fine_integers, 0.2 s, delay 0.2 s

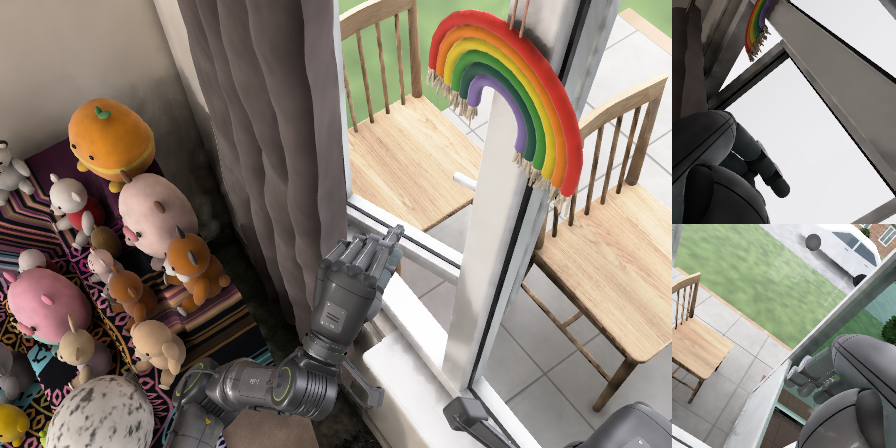R 592 55 1618, 0 0 -100, 100 0 0, 114, tips 18 -13 147, 25 124 148, 5 125 149, -15 125 145, -33 123 122. L 677 456 1367, 92 39 -11, -10 -7 -99, 24, tips 18 -26 148, 18 -84 149, 8 -52 88, -12 -48 79, -25 -47 71. Camera 361 46 2291, 25 46 -86, 83 -56 -6
59179,5494,161779,-22218,-22201,73,11420,1774,-1265,14698,2510,12407,14843,469,12464,14914,-1493,12508,14473,-3341,12295,12239,67676,45580,136705,-14847,9594,-8882,2392,1789,-2641,14842,1802,-8441,14908,764,-5184,8797,-1157,-4819,7865,-2502,-4663,7061

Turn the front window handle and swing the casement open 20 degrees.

done
